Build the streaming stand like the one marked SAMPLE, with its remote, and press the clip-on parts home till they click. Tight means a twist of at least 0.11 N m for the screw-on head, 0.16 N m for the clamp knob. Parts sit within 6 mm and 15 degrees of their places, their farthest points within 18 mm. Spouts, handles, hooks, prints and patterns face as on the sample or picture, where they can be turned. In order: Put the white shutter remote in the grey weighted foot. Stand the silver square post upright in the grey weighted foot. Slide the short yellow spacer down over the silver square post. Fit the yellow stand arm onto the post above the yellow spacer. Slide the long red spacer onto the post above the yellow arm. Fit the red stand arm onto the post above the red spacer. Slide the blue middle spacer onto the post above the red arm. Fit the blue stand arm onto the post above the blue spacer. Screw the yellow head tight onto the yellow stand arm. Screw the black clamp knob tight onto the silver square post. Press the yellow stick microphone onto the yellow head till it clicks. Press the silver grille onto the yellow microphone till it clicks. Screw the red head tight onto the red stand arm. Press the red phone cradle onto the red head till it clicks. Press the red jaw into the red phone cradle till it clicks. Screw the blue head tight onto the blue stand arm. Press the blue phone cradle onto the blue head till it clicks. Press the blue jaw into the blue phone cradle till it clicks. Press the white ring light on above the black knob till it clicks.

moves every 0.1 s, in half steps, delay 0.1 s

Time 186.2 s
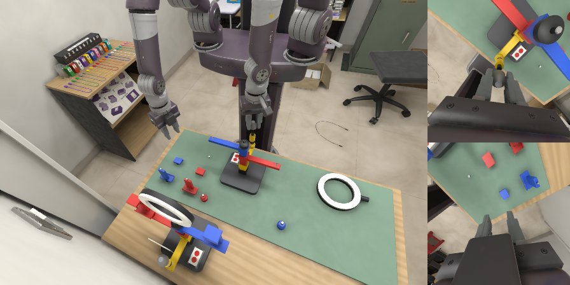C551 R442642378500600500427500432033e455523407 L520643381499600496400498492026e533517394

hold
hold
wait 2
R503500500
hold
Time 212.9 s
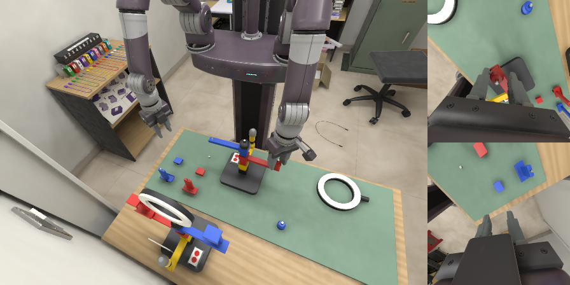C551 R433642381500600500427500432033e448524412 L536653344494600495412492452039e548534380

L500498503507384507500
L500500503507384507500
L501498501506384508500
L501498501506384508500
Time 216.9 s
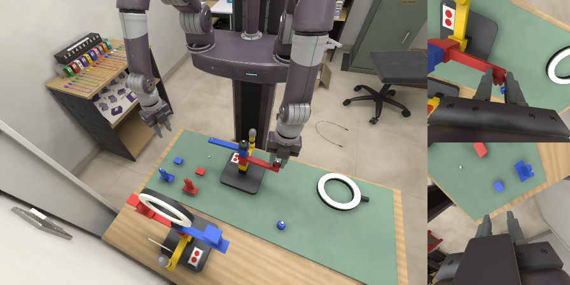C551 R433642381500600500427500432033e448524412 L536653344493600494594505466027e547532375

L500502503491618492500
L500502503491618492500
L499502504491616492500
L499502504491616492500
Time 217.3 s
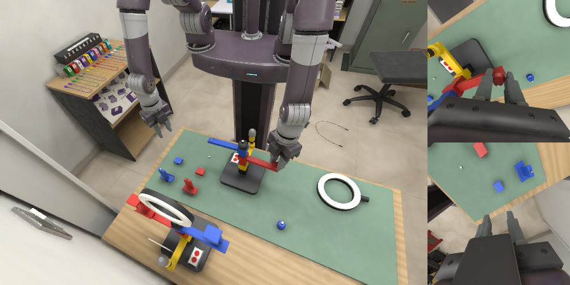C551 R433642381500600500427500432033e448524412 L536653343493600495538498407027e547532377

L497502506491616492500
Re499500499 L496500504491618492500e500510514
L496500504493618493500
L496500504493616493500
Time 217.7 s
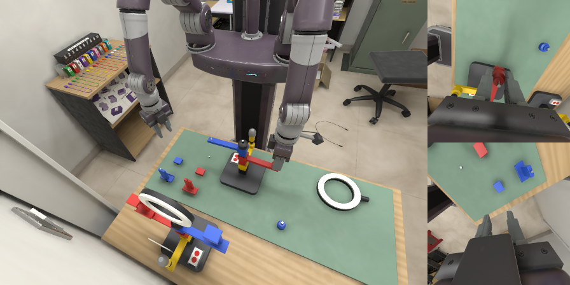C551 R433642381500600500427500432033e448524412 L537653343494600495457493410027e547534379

L497500506493614493500
L497500506494608495500
L497502506494592495500
L499502504496556496500
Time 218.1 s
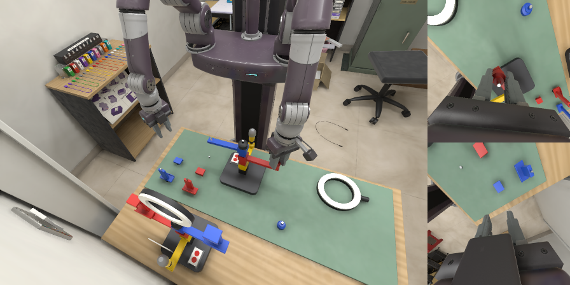C551 R433642381500600500427500432033e448524412 L536653343494600494405492470027e548535381

L500502506500522497500
hold
hold
L500498503500500500500
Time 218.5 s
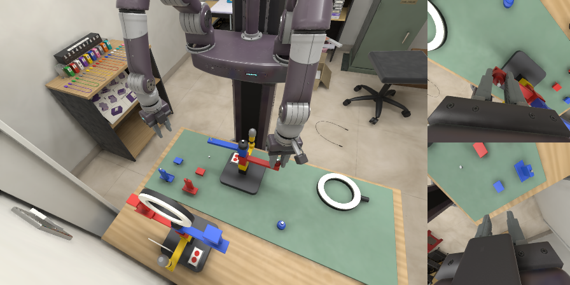C551 R433642381500600500427500432033e448524412 L536653343493600494400493495027e548535381

hold
hold
hold
L500498503500500500500
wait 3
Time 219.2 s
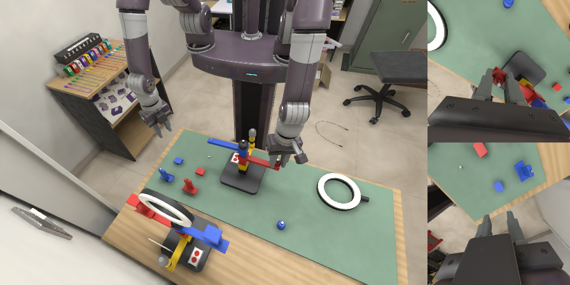C551 R433642381500600500427500432033e448524412 L536653343493600494400493495027e548535381

L500498503500496500512
L500500503503480500500
L499502504504460501500
L499502504504430504500
L500500503506402505500
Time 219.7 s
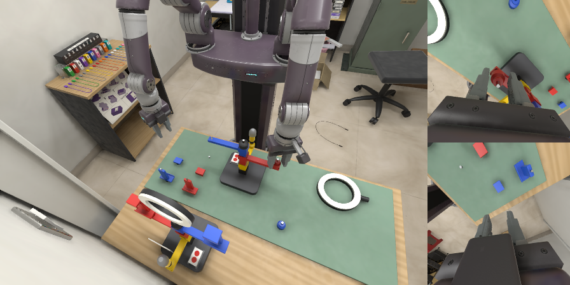C551 R433642381500600500427500432033e448524412 L536654344494600495402493481039e548535381

L500498500506388508500
L500498503506386508500
L500498503507386507500
L500498503507384507500
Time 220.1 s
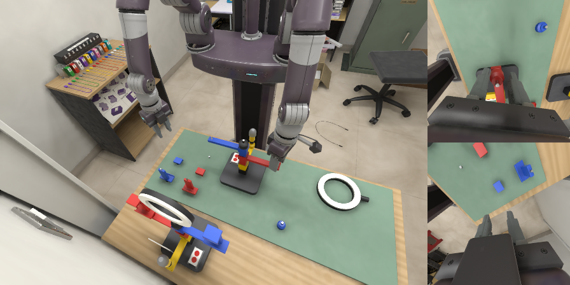C551 R433642381500600500427500432033e448524412 L536654344494600494441492420039e547534379

L500498500507384507500
L500498500507386507500
L500498503507386507500
L500498503506386508500
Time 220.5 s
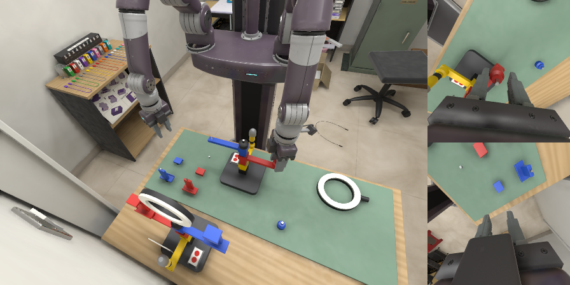C551 R433642381500600500427500432033e448524412 L536654344494600494520496402039e547533378

L500498503506386508500
L501498501507386507500
L500500503509384508500
L500500503507384510500
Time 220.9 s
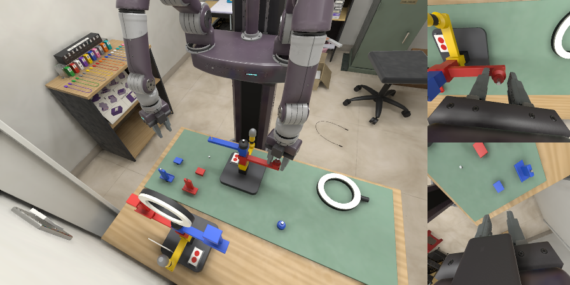C551 R433642381500600500427500432033e448524412 L536654344494600494585502448039e547532376

L501498501506386508500
L501498501507386507500
L500498503507386507500
L499498501507386507500
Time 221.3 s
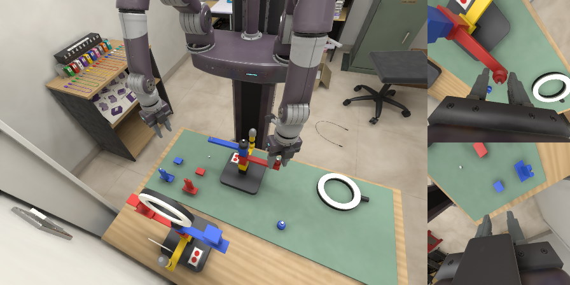C551 R433642381500600500427500432033e448524412 L536654344494600494596508528039e546531374

L499498501507386507500
L500498503507384507500
L500500503506384508500
L500500503506386508500
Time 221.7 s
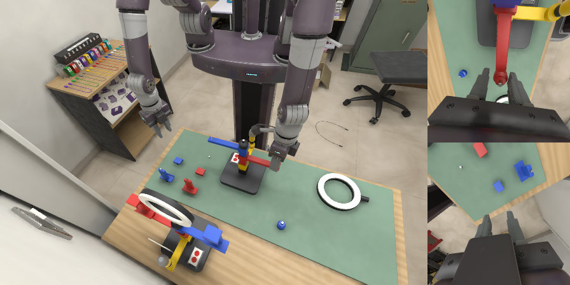C551 R433642381500600500427500432033e448524412 L536654344494600494544508589039e545530371

L500498503507386507500
L501498501507386507500
L500500503507386507500
L500498503506390508500
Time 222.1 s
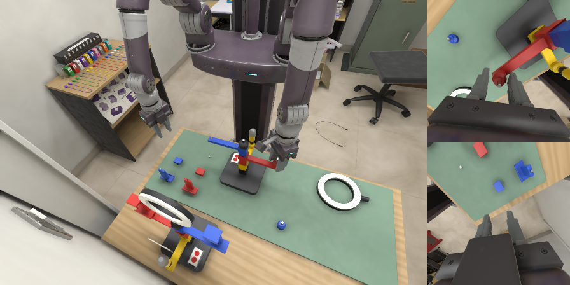C551 R433642381500600500427500432033e448524412 L536654344494600494464503593039e544529368

L499498501504414507500
L501498501503448503462
L501498501500508500500
L500500503496562496500
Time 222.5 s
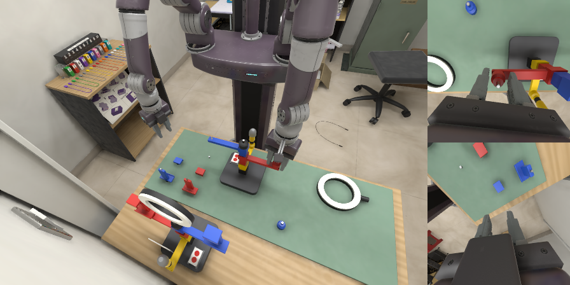C551 R433642381500600500427500432033e448524412 L536654344494600494418498558039e544528366

L500500503493596493500
L500500503493610493500
L501500501491616492500
L504500501491616492500
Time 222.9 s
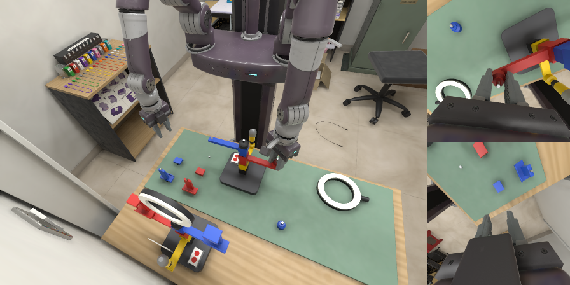C551 R433642381500600500427500432033e448524412 L536654344494600495461502592027e545529368

L503500500491616492500
L503500500490616493500
L503498500490616493500
L503498500490616493500
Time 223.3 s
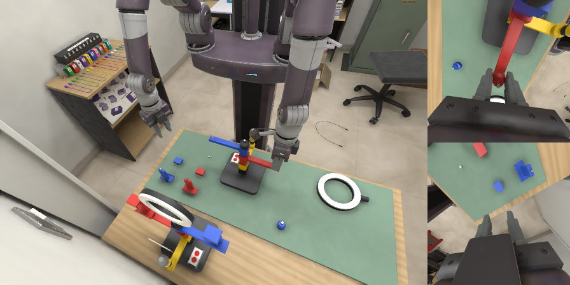C551 R433642381500600500427500432033e448524412 L536654344494600495542507590027e545530370

L500498500490616493500
L500498500490616493500
L500498500490616493500
L500496500491616495500
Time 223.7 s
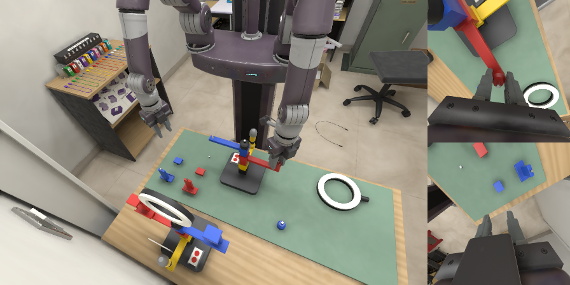C551 R433642381500600500427500432033e448524412 L536654344494600495595507529027e546531373

L500496500493616493500
L499498501493616493500
L499498501493616493500
L500498503493616493500
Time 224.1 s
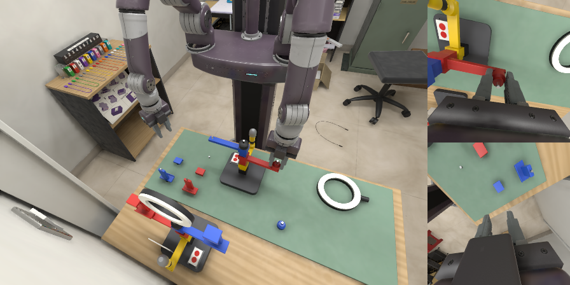C551 R433642381500600500427500432033e448524412 L536654344494600495586503448027e547532375

L500500503491616492500
L500500503490616493500
L499502504491616492500
L499502504491618492500
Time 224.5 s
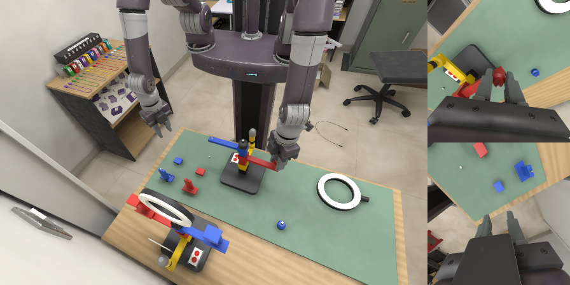C551 R433642381500600500427500432033e448524411 L536654344493600495520496402027e547533377

L497500503491618492500
L497500503491616495500
L497500503491616495500
L496500504491614495500
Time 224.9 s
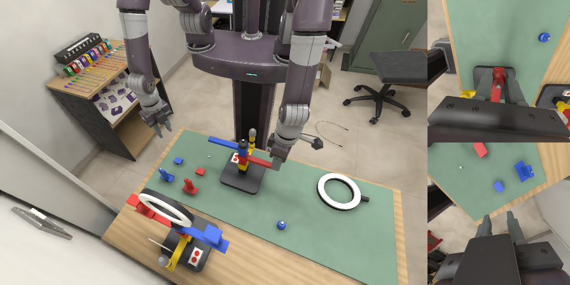C551 R433642381500600500427500432033e448524411 L536654344494600495440493420027e547534379

L497500503491606495500
L499500504493592496500
L499500504494558497500
L497498503499522499500
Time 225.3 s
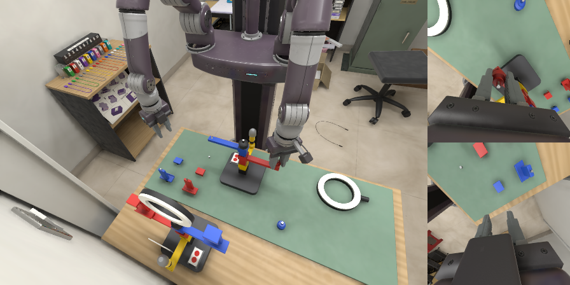C551 R433642381500600500427500432033e448524412 L536654344494600495402493483027e548535380

hold
hold
L500500503502464504512
L500498503503426506500
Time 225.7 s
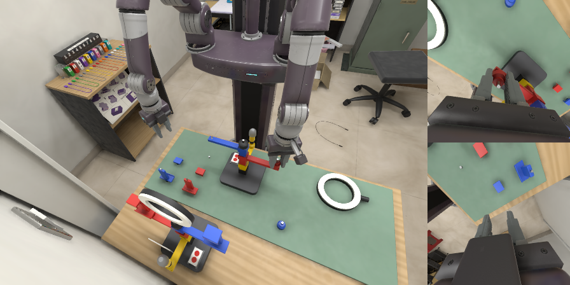C551 R433642381500600500427500432033e448524412 L536654344495600495400494494027e547535380

L500498503504398507500
L500498503507388507500
L499498501509384508500
L500500503509384508500
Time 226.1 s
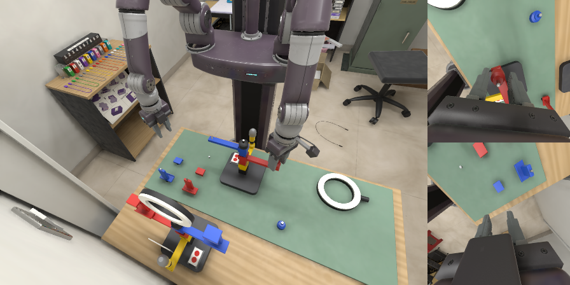C551 R433642381500600500427500432033e448524412 L536654344494600494425492435039e547534379

L500500503507384507500
L500498503507384507500
L500498503507384507500
L500498500507384507500
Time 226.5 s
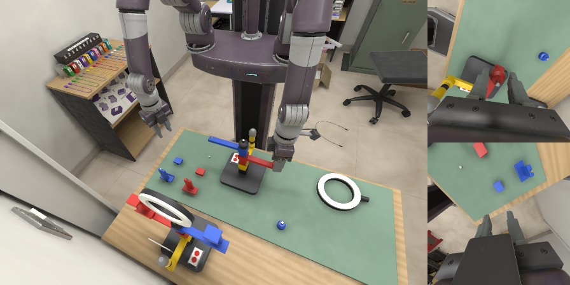C551 R433642381500600500427500432033e448524412 L536654344494600495498495400039e547533377

L501500501507384507500
L501498501506384508500
L500498503506384508500
L500498503507384507500
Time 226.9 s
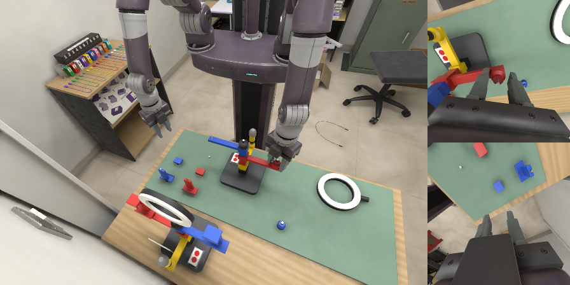C551 R433642381500600500427500432033e448524412 L536654344493600494573501432039e547532375

L500498503507384507500
L500498503507384507500
L499498501507384507500
L499498501507384510500
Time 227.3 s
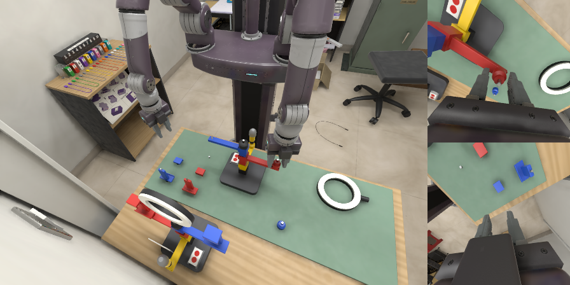C551 R433642381500600500427500432033e448524412 L536654344494600494599506508039e546531373

L500500503507384510500
L501500501507384507500
L501498501507384507500
L500498503507384507500
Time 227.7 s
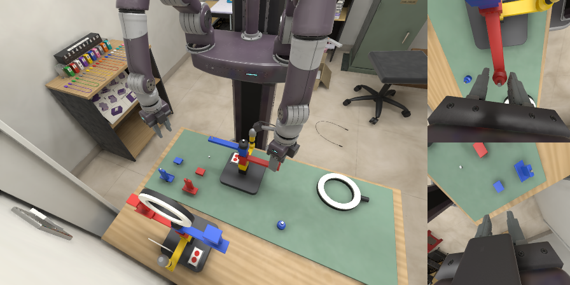C551 R433642381500600500427500432033e448524412 L536654344494600494560508580039e545530370

L500498503507384507500
L500498503507384507500
L500498503506384508500
L500500503506386508500
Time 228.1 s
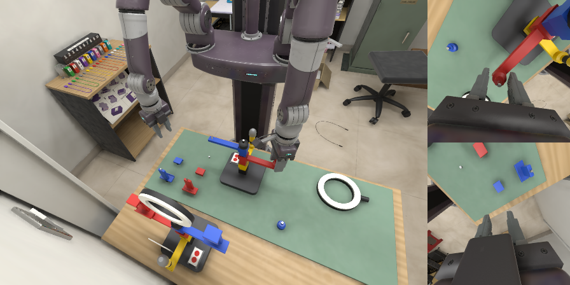C551 R433642381500600500427500432033e448524412 L536654344494600494481504598039e544529367

L501500501507396507500
L500498500506416505461
L499498501501482501500
L500498503496550496500
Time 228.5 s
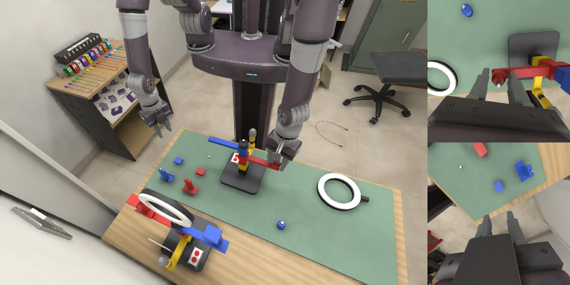C551 R433642381500600500427500432033e448524412 L536654344494600495420498560028e544528365

L502498504493596493500
L500500503493612493500
L501500501491616492500
L503500500490616493500
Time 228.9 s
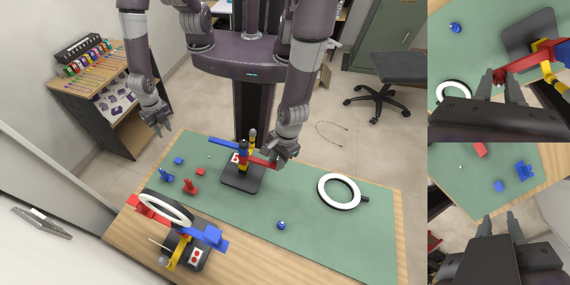C551 R433642381500600500427500432033e448524412 L536654344494600495462502592027e544529367

L503500500490616493500
Re499500499 L501500501491616492500e503510520
L501500501490616493500
L500498500490616493500
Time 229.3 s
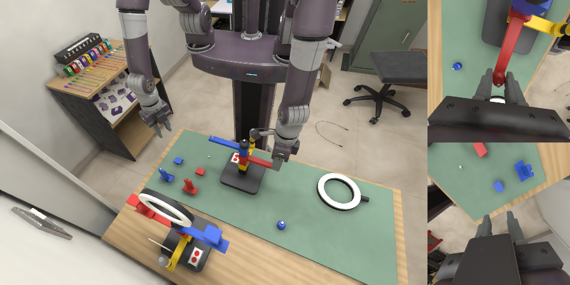C551 R433642381500600500427500432033e448524411 L536654344494600495543507590027e545530370

L500498500490614493500
L500498500490616493500
L500498500491616495500
L500498500491616495500
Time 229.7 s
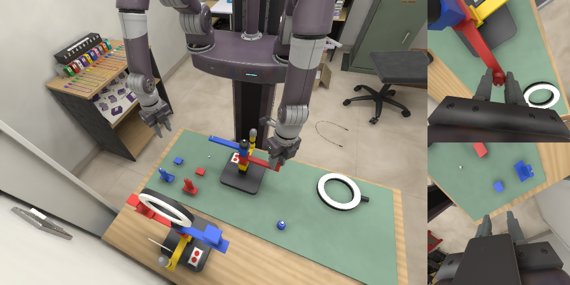C551 R433642381500600500427500432033e448524411 L536654344494600494596507528027e546531373

L500498500491616495500
L499496501493616493500
L500498503491616492500
L500498503491616492500
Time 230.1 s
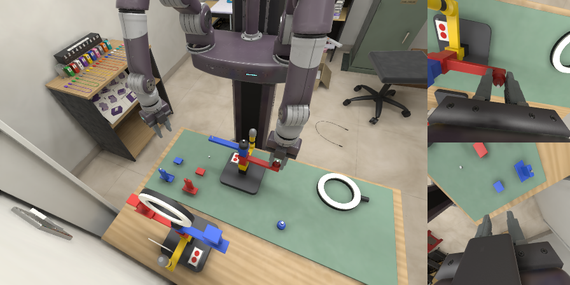C551 R433642381500600500427500432033e448524411 L536654344493600495585503448027e547533376

L500500503493616493500
L499500501491616492500
L499502501491616492500
L499500501490616493500
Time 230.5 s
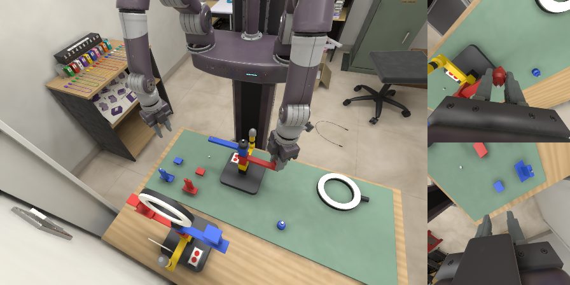C551 R433642381500600500427500432033e448524411 L536654344493600495519497402027e547533377

L497500503490616493500
L499500504490616493500
L497500503490618493500
L497500503493616493500
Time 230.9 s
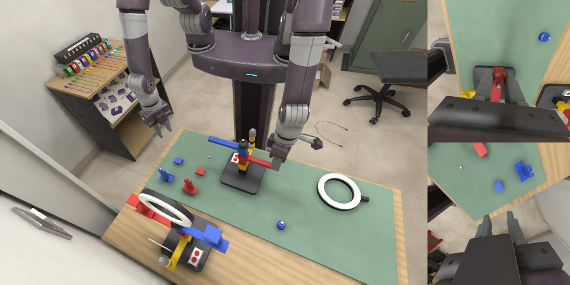C551 R433642381500600500427500432033e448524411 L536654344494600495440492421027e547534379

L497500503493606493500
Re499500499 L499500501493592496500e503508511
L500500503496558499500
hold
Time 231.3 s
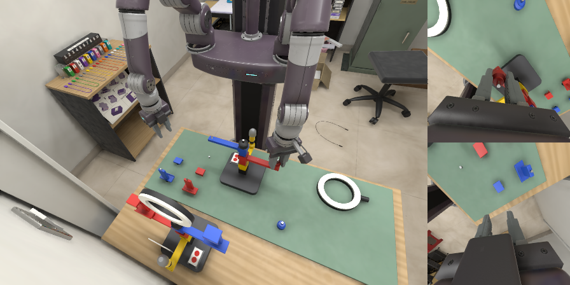C551 R433642381500600500427500432033e447524411 L536654344494600495401494484027e548535380

L500498503
hold
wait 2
L497498503
hold
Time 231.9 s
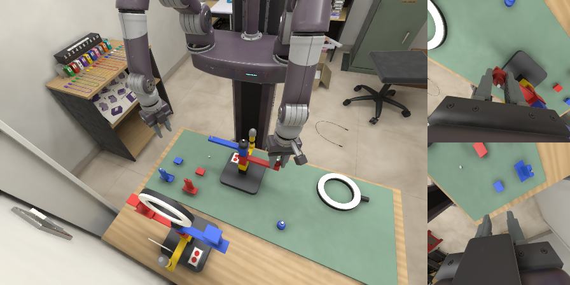C551 R433642381500600500427500432033e447524411 L536654344494600495400494494027e548536381

hold
hold
L497498503501474501512
L497498503503444503500
L499498501504414507500
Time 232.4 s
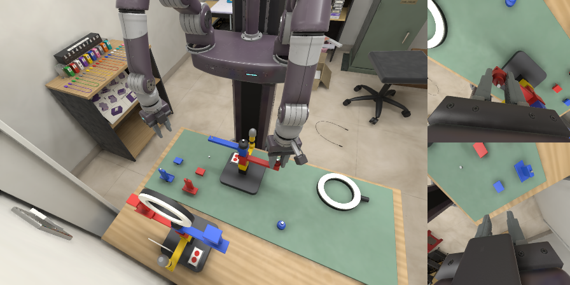C551 R433642381500600500427500432033e447524411 L536654344494600495401494488039e548536381

L501498501506394508500
L503500503507386507500
L501498501507384507500
L500498503507384507500
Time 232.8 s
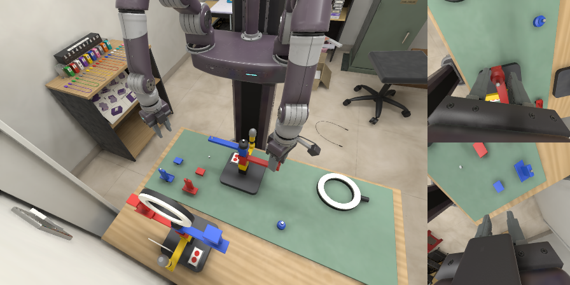C551 R433642381500600500427500432033e447524411 L536654344494600495433492427039e547535380

L499498501507384507500
L500500503507384507500
L500498503506384508500
L500498503506384508500
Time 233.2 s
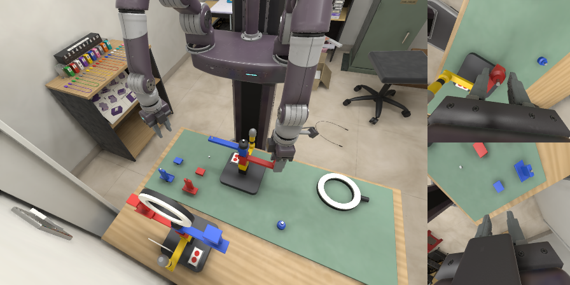C551 R433642381500600500427500432033e447524411 L536654344494600495510495401039e547534378

L501498501507384507500
L500498500507384507500
L499498501507384507500
L500498503509384508500
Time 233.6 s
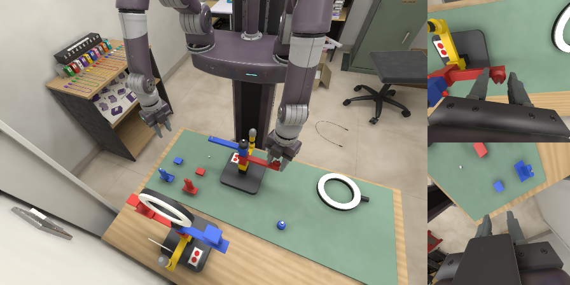C551 R433642381500600500427500432033e447524411 L536654344494600494580501440039e547533376

L500500503507384510500
L501498501506384508500
L500498503507384507500
L500498503507384507500
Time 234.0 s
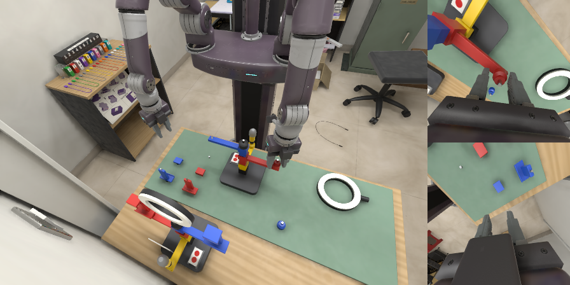C551 R433642381500600500427500432033e447524411 L536654344493600494598508520039e546532374

L500500503507384507500
L500500503507384507500
L500498500506386508500
L500498500504402507500
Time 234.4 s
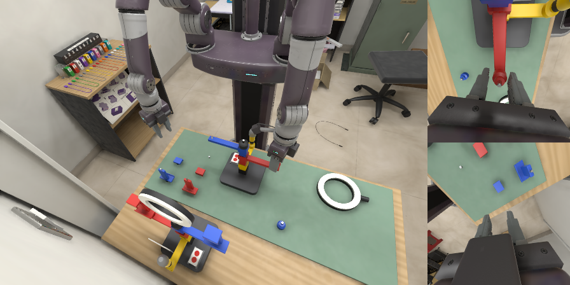C551 R433642381500600500427500432033e447524411 L536655344494600494551508586039e545531371

L501498501504430504483
L500498503501484501500
L500498503497538497500
L500498503494582495500
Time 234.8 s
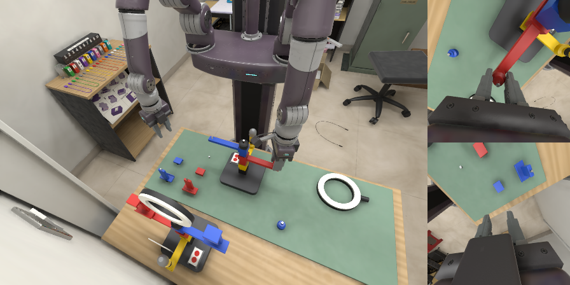C551 R433642381500600500427500432033e447524411 L536654344494600494505506600027e545530369

L500498503493606493500
L501498501493614493500
L501500501493616493500
L500500500493616493500
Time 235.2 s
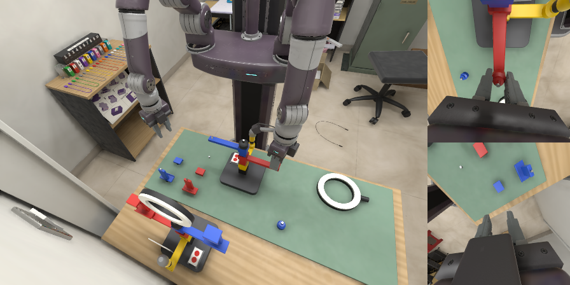C551 R433642381500600500427500432033e447524411 L536654344494600494567508574027e545531372

L500498500493616493500
L500498503493616493500
L500498503491616492500
L500500503491616492500
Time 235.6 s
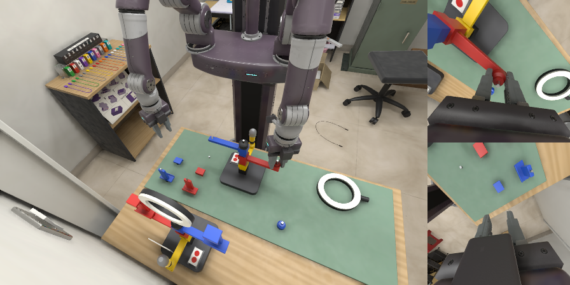C551 R433642381500600500427500432033e447524411 L536654344493600495600507500027e546532374

L500500503493616493500
L500500503493616493500
L500500503491616492500
L500500503491618492500
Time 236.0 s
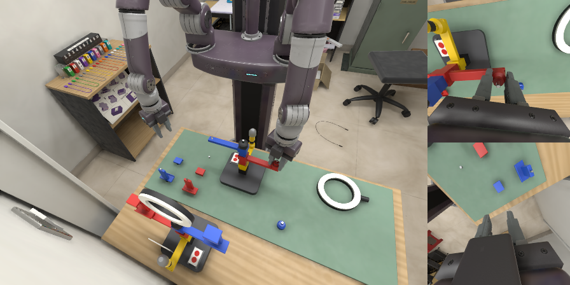C551 R433642381500600500427500432033e447524411 L536654344493600495567501426027e547533376

L499500501491618492500
L499500501491616492500
L499498501493612493500
L499498504494596495500
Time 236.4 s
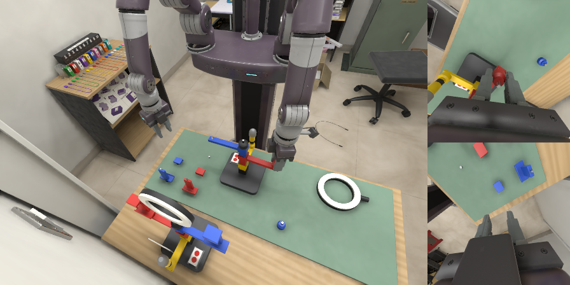C551 R433642381500600500427500432033e447524411 L536655344494600495490494401027e547534378

L499500504496576496500
L502498504497544497500
L502498504499518499500
hold
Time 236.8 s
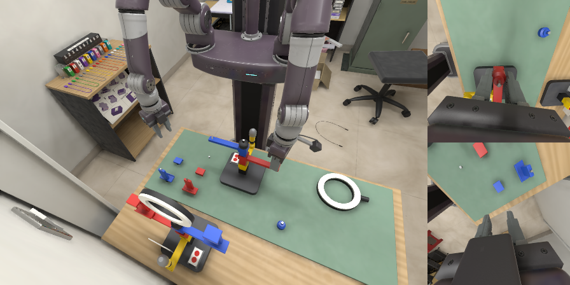C551 R433642381500600500427500432033e447524411 L536655344494600495441492420028e547535379

hold
L500500503500502500512
hold
hold
